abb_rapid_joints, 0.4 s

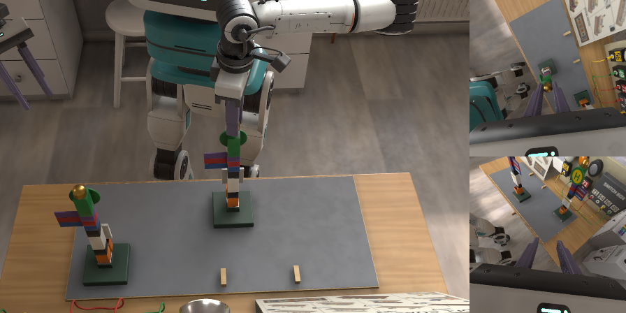R joints 90 89 -79 122 112 -68 -29, 406 -279 292, 28 50 -82, 87 -50 0, 48. L joints 118 43 -98 106 113 -96 153, 416 181 341, 0 0 -100, 100 1 0, 24. Torso joints 386. Base. Camera 1122 341 1148, -61 -14 -78, -23 97 1
T_ROB_R: MoveAbsJ [90.2,89.1,-79.2,121.6,112.2,-68.4,-29.1], vmax, fine, tool0;
T_ROB_R: g_MoveTo 48.2;
T_ROB_L: MoveAbsJ [118.3,43.0,-97.6,106.0,113.0,-95.5,153.5], vmax, fine, tool0;
T_ROB_L: g_MoveTo 24.0;
Set_torso [386.3];
Set_base [0.0,0.0,0.0];

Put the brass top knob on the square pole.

T_ROB_L: MoveAbsJ [117.5,43.0,-98.0,106.4,112.2,-94.7,153.6], vmax, fine, tool0;
T_ROB_L: g_MoveTo 15.5;
Set_base [0.1,0.0,0.0];
